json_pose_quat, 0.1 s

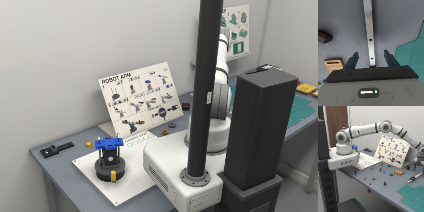R 599 -463 57, 0 2 -100, 20 -98 -2, 77. Base. Camera -669 625 827, 77 -45 -45, -49 -87 2
{"arm": {"position": [0.599, -0.463, 0.057], "rotation": [0.009, -0.995, -0.098, -0.003], "gripper": 0.077}, "base": [0.000, 0.000, 0.000]}

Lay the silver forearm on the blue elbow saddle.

{"arm": {"position": [0.600, -0.463, 0.050], "rotation": [0.005, -0.995, -0.097, -0.003]}}
